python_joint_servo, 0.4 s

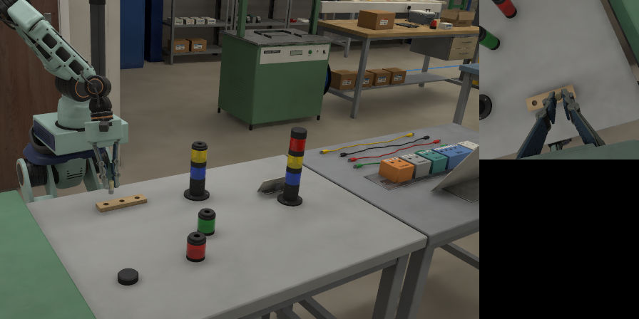R joints 81 38 82 136 -73 39 60, 435 -74 85, 33 -3 -94, -13 -99 -1, 15. Torso joints 296. Camera 1756 -725 787, -70 61 -39, 63 78 8
arm.servo_j([1.413, 0.669, 1.435, 2.374, -1.270, 0.681, 1.048])
arm.gripper.move(0.015)
torso.move(0.296)

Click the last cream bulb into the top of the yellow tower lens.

arm.servo_j([1.366, 0.666, 1.647, 2.288, -1.073, 0.828, 0.905])
arm.gripper.move(0.000)
